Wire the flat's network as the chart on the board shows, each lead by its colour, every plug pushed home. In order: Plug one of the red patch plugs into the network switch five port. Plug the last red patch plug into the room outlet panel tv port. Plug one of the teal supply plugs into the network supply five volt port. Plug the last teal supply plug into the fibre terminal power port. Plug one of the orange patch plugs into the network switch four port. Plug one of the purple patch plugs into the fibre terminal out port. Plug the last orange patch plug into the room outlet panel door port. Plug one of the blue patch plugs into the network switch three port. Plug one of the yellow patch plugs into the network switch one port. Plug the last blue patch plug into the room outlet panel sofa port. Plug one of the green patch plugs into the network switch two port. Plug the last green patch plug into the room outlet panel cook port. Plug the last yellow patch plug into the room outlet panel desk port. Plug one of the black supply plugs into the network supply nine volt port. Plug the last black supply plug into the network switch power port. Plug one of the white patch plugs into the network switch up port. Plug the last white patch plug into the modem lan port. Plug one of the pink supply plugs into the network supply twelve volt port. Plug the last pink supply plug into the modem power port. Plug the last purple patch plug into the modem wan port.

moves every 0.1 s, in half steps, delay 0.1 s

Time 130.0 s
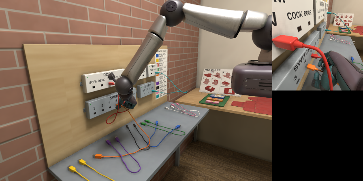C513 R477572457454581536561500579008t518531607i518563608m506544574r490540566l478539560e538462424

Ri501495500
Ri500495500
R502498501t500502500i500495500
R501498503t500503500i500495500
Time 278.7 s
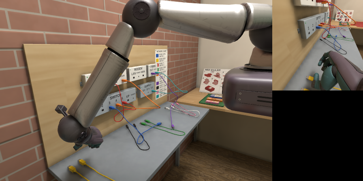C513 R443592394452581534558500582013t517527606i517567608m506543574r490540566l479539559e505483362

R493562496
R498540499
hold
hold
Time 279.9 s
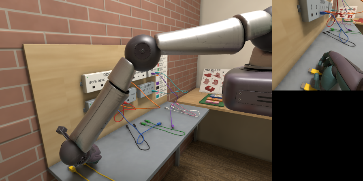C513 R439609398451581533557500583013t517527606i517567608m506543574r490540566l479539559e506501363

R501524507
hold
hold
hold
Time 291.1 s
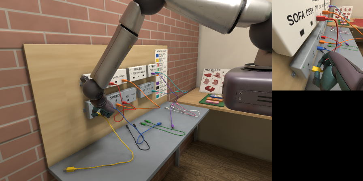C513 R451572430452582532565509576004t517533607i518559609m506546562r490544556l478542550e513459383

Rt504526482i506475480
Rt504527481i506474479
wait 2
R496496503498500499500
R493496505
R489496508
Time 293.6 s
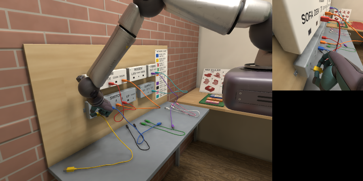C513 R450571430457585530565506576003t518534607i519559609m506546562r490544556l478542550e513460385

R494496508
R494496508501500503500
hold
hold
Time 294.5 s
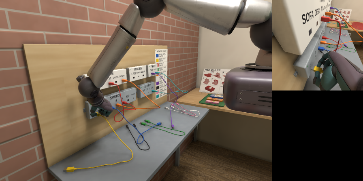C513 R450571430457585531565506576003t517534607i518559609m506546562r490544556l478542550e512460385

R502494501509498495500
R499496502
R496498503
R493498505
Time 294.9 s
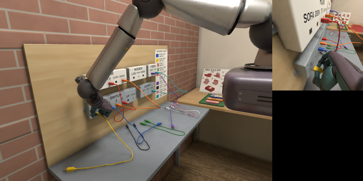C513 R450571430458584533564502577003t517534607i518559609m506546562r490544556l478542550e512461383

R492498507
R494496508499500502500
hold
hold
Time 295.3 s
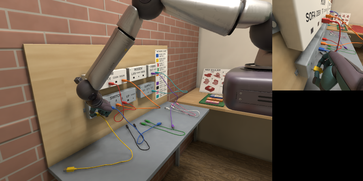C513 R450571430458584534564501577003t518534607i518559609m506546562r490544556l478542550e512462384

hold
R498496504t505521487i505479485
R501498503t501508497i501492496
R502498501t500499500i500501500
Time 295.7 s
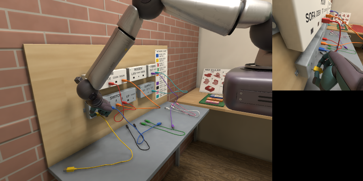C513 R450571430458584533564502577004t517534607i518559609m506546562r490544556l478542550e512462384

R504498500t500497500i500503500
R506498496502498501500t501495500i500505500
R512498495504496502500t500491500i499509499m500499505r500498504l500498503
R517500488505494503500t500495500i499506499m500499506r500497506l501497504
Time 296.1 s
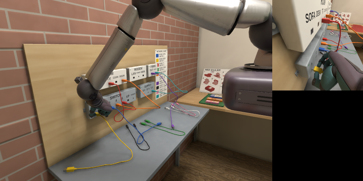C513 R450571430457584534564502577012t518528607i518565609m506545563r490543557l478542551e512461383

R523500485506494505500t500499500m500498508r500499504l500499503
R528500480506496505500m500499507r500498504l501499506e497488470
R529500481506496505500i500499500r500498503
Rm500500503r500499503
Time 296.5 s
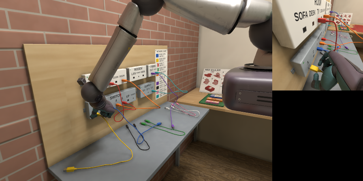C513 R453571428454582535562501579014t518526607i517568608m506543573r490540563l479539558e512459379

Rr500500502
R508498497l500500501
Rr500500502
hold
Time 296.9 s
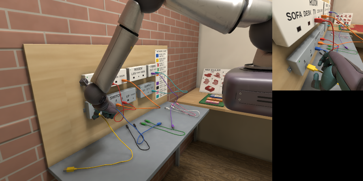C513 R455572427453581536561500579013t518527607i517567608m506543574r490540565l478539559e512458378

Rr500501501
Rt500505500i501495500
R502500501
R501502503i501494500
R501504503i500494500
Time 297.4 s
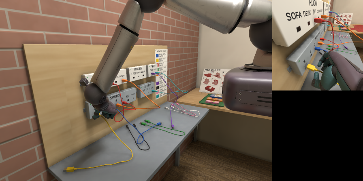C513 R455572427453581536561500579007t518531607i518563608m506543574r490540566l478539560e511458378

Rt500501500i500495500
Rt500502500i501494500
Rt500503499i501494499
R502498501t500504499i501494499
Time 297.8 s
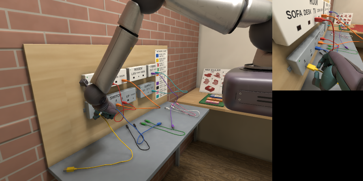C513 R454572427453581536561500579001t518533607i519556608m506543574r490540566l478539560e511459378

R501498503t500504500
Rt500501499i500498499
Rt501506497i501493496m500500498r500500498l501500498
Rt501511494i502489493m500500497r500500497
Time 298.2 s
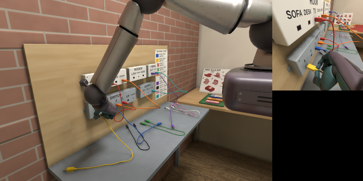C513 R454572427453581536561500579000t517535607i519553608m506543574r490540566l478539560e511459378

Rt502512494i503488493m500500497r500500497l501500497
Rm500500497r500500497
Rm500500497r500500497l500500498
Rm500500497r500500497l500500498
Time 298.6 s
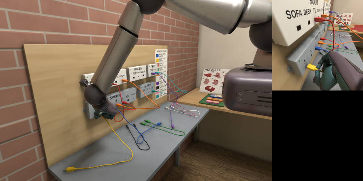C513 R454572427453581536561500579000t518536606i519553608m506543570r490540562l479539556e511459378

Ri503488492m500500497r500500497l500500498
R498496504
R494494508m500500497r500501497l500501498
R488494512
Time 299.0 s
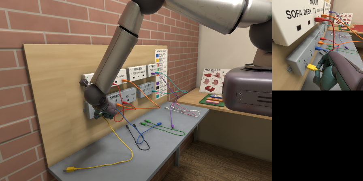C513 R454572427454581536561500579000t518536606i519553608m507544566r490540559l479540554e511459378

R484494514
R480496517m500501498r500501499l500501498
R477494520
R474496521
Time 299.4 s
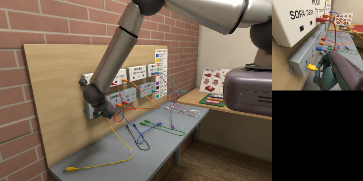C513 R453572429454581536561500579000t517537605i519553608m507544563r490542557l478541551e511460379

R475494519r499501499
R473492518
hold
hold
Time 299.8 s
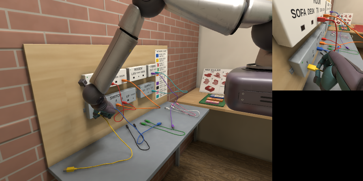C513 R453573429454581536561500579000t517537605i519553607m507544563r490542556l478541551e511461380

hold
R482492514i502488494r500501500
R489494508t501505498i501494496m500500502r500500502l500500501
R496496505t501496502i499506500m500499507r500499503l501498505
R502498501t500491500i498514500m500498507r500498507
R506498501t500487502i498515501m500500507r500499504l501499507
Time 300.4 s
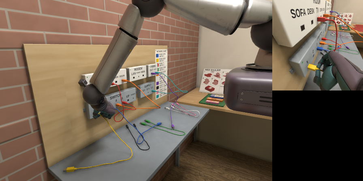C513 R452573429453581536561500579000t517536605i519556606m507543567r490542559l478540554e511461380

R509496500501500498500t500489502i498515502m500500505
R520484492t500495501i499506501r500500502
R530466479t500499500i500500501m499500503l500500501
R549446464i500498500r500500502
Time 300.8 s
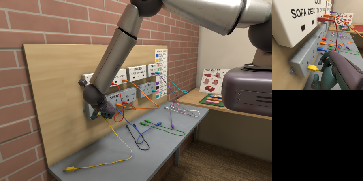C513 R453572429454581536561500579018t517524607i517571608m507543574r490541563l479539559e512458379

R565432454498500499500m500501500r500500502
R584422447495500493500e545398477
R599418448489498486500r500499501e557392483
R611420454485496477500
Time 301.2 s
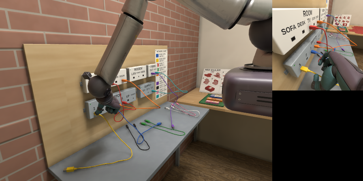C513 R463562422455582535561500579017t517524606i517570608m506544574r490541565l478539560e518443375

R621422468482494469500
R628430485483490463500
R631438500483486458500
R631448515484482456500
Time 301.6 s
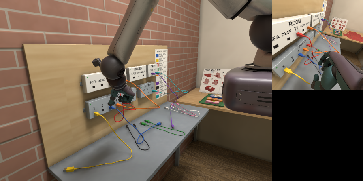C513 R482550416467591526558497582017t517525606i517570608m506544574r490540566l479539560e530428378

R627456527486480455500
R621464535490476457500
R616472541492474458500
R609480545493470459500
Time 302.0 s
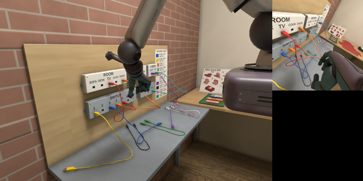C513 R501544420487598517546491588017t517525606i517570608m506544574r490540566l479539560e542419382

R603488548496468458500
R595496551497468461500
R587504554497466461500
R581512558498466463500
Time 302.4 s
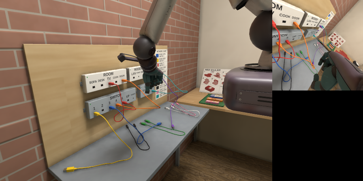C513 R518542427506599513528485595017t517525606i517570608m506544574r490540566l479539560e547416384

R574518558500464464500
R569522559500464464500
R561526557501462467500
R557528557501462467500
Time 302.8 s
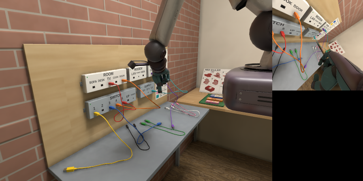C513 R529545436523596515506483598017t517525606i517570608m506544574r490540566l479539560e547417388

R553530555502462468500
R553528555502462468500
R552530552502460468500
R550528549502460470500
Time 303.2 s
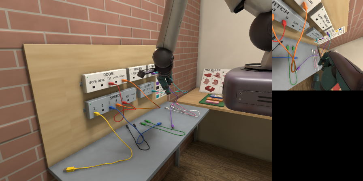C513 R538550445536591522483483597017t517525606i517570608m506544574r490540566l479539560e544422393

R548528548503460470500
R546530547503458470500
R545532544503458470500
R543534544502458472500
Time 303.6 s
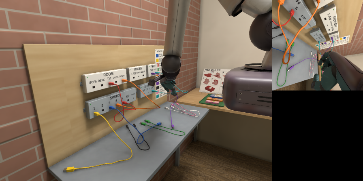C513 R545554453544584532460487591017t517525606i517570608m506544574r490540566l479539560e541427399

R542538541502458472500
R541548540502458474500
R538560541502458474500
R535584542503460477500
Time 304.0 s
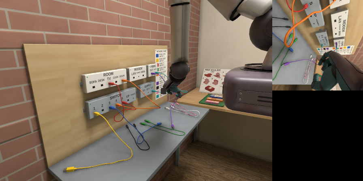C513 R552560461548576543439494579017t517525606i517570608m506544574r490540566l479539560e539435407

R529608541503466479500
R516628535502476487500
R501636530
R477632533
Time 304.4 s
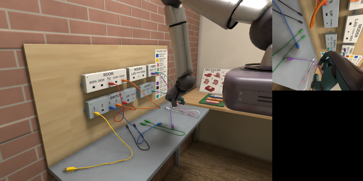C513 R556576467548571552426500567017t517525606i517570608m506544574r490540566l479539560e535454418

R454620540
R433592550
R422564555500500500500
R421534557e487534496
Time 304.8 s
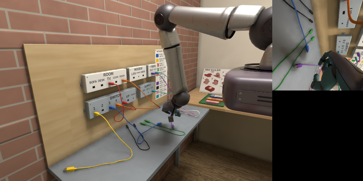C513 R549594474547570553425500566017t517525606i517570608m506544574r490540566l479539560e531470421

R425514552
R436502544
R447498534
R466496524
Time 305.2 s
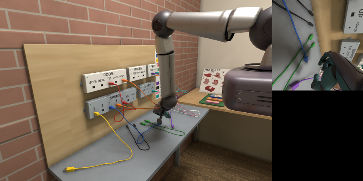C513 R537597482548570553425501566017t517525606i517570608m506544574r490540566l479539560e529473420

hold
hold
hold
hold
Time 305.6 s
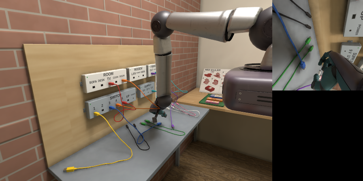C513 R534597485548570553425501566017t517525606i517570608m506544574r490540566l479539560e529473419

R501514498499500502500
R497530496498500504500
R496548494496500505500
R495556493495500506500
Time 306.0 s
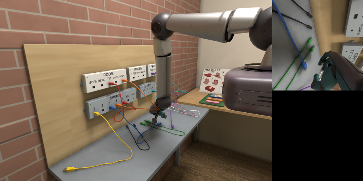C513 R533600484547571552425500566017t517525606i517570608m506544574r490540566l479539560e529476420

R497556492
R498550495497500505500
R498540495
R499530497
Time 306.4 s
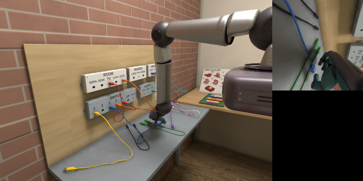C513 R533609483545573551425500566017t517525606i517570608m506544574r490540566l479539560e529483421

R499520497
R501510498
hold
hold
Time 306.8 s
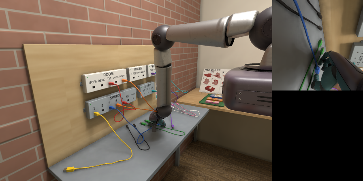C513 R532611483545574551425499566017t517525606i517570608m506544574r490540566l479539560e529485422

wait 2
Rt501505500i501495500
hold
Ri501495500
Ri500495500
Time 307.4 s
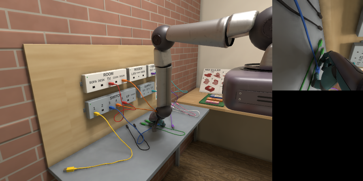C513 R532611483545574551425500566010t518529606i518565608m506544574r490540566l479539560e529485422

Rt500501500i500495500
Rt500502500i500495500
Rt500503500i501495500
Rt500504500i501495500
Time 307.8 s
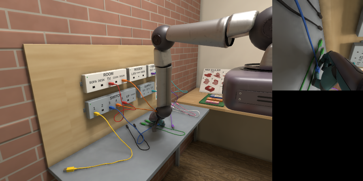C513 R532611483545574551425500566005t518531607i518559608m506544574r490540566l479539560e529485422

Rt500504498i501496498
Rt502514492i503487491m500500498r500501498l500500498
Rt503523485i504479483m500500497r500500497l501500497
Rt504526483i506477482m500500497r500500497
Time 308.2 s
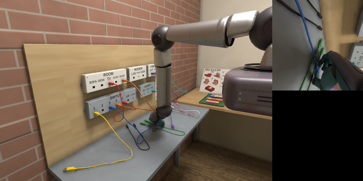C513 R532611483545574551425500566004t518532607i518558608m506544572r490540564l479539558e529485422

Rt503527482i506475481m500500497r500500497l501501497
Rt503527481m500500497r500500497
Rm500500497r500500497l500500498
Ri506474480m500500497r500501497l500500498
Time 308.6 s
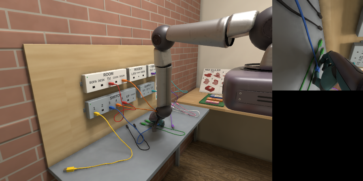C513 R532611483545574551425500566003t518533607i518558608m507544569r490540561l479540555e529485422

hold
Ri506474479m500500497r500501498l500501498
hold
R503496499m500500497r500501498l500501498
R509480495
R520462487500498500500
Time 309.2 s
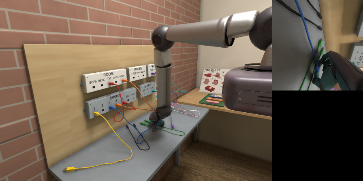C513 R533611483545574551425500566003t518534607i518559609m507544563r490542557l478541551e529485422

R545448467501490498500m500501499r499501499e513448509
R572446448501480498500e524448519
R587450436504468497500e529458523
R589452432504458497500e529472523
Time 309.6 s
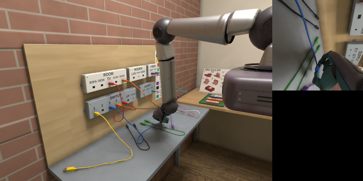C513 R541603477541573555420500560003t518534607i518559609m507545562r490543556l478541551e532477424

R577448433504452497500e526476519
R565438436504448497500e525472517
R549426442505448498500e518464509
R536416449505448498500
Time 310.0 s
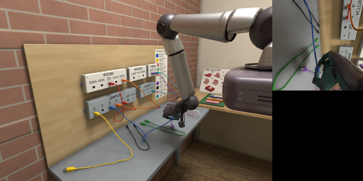C513 R551594468526570566407500537003t518534607i518559609m507545562r490543556l478541551e536472426

R523408453504448500500
R512404457504448500500
R504404455504448500500
R497406456506448501500
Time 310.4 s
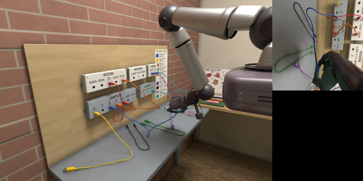C513 R553579461507568573400500509003t518534607i518559609m507545562r490543556l478541551e537464425

R490408453506448501500
R483412449506448501500
R476416444506448501500
R471422441505448503500
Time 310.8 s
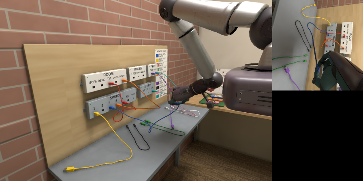C513 R550565454486566574402500481003t518534607i518559609m507545562r490543556l478541551e537455421

R464428438505448503500
R459434438505448503500
R454438435507448504500
R451442436507448504500
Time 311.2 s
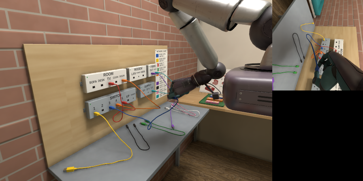C513 R543555444465563569411500455003t518534607i518559609m507545562r490543556l478541551e535448414

R448442434505448504500
R444442432505448504500e482454438
R431438426503454504500e483444416
R416438421503464504500
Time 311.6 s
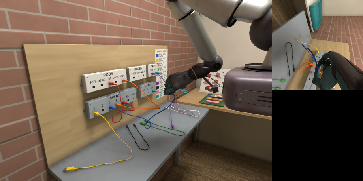C513 R533546433446561559426500432003t518534607i518559609m507545562r490543556l478541551e532440405

R400444418501476503500
R388450416
R378462422
R371472428
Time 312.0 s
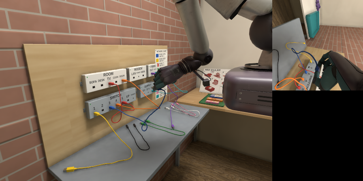C513 R516538421440560553434500425003t518534607i518559609m507545562r490543556l478541551e532428385

R365482438
R361490447e503478408
R356494467e492494429
R355500487e483510449
